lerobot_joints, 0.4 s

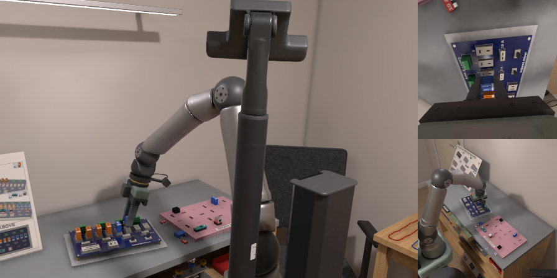R joints 20 19 31 116 8 42 105, 488 108 61, 6 27 -96, -98 21 0, 28. Torso joints 439. Base. Camera -530 623 625, 75 -61 -25, -62 -78 4
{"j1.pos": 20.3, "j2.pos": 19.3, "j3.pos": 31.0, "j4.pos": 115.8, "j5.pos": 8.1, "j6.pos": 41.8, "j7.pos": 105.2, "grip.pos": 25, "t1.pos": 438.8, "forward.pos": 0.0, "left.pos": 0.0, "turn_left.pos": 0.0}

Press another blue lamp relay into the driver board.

{"j1.pos": 19.8, "j2.pos": 19.7, "j3.pos": 30.6, "j4.pos": 115.9, "j5.pos": 7.4, "j6.pos": 41.5, "j7.pos": 105.3, "grip.pos": 0, "t1.pos": 438.8, "forward.pos": 0.0, "left.pos": -0.2, "turn_left.pos": 0.0}
